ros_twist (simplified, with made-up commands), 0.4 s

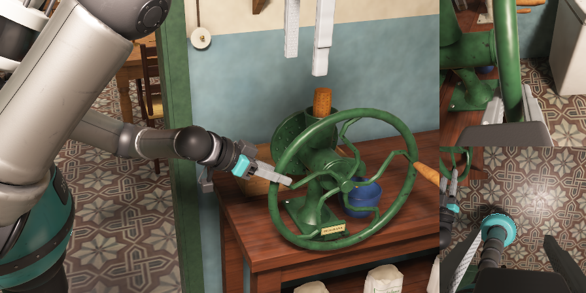R 441 -108 584, 0 0 -100, 0 -100 0, 80. L 513 115 249, 85 4 -52, 4 -100 -1, 20. Camera 195 -621 743, 21 86 -46, 97 -25 -3

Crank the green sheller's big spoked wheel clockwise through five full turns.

right_twist: {linear: {x: 0.000, y: 0.000, z: 0.000}, angular: {x: 0.00, y: 0.00, z: 0.00}}
right_gripper: {position: 0.080}
left_twist: {linear: {x: 0.138, y: -0.003, z: 0.176}, angular: {x: 0.01, y: 0.25, z: -0.04}}
left_gripper: {position: 0.000}
